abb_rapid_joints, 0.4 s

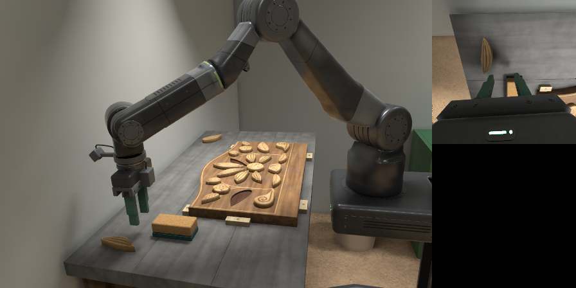R joints -38 56 58 0 67 34, 606 338 865, 0 -1 -100, 6 -100 1, 44. Torso joints 412. Base. Camera 213 954 1259, 29 -90 -32, -96 -28 -7
MoveAbsJ [-37.6,55.6,57.5,-0.3,67.1,34.3], vmax, fine, tool0;
g_MoveTo 44.4;
Set_torso [412.0];
Set_base [0.0,0.0,0.0];

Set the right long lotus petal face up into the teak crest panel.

MoveAbsJ [-38.7,62.6,44.4,0.0,72.9,46.8], vmax, fine, tool0;
Set_base [0.0,0.2,0.0];
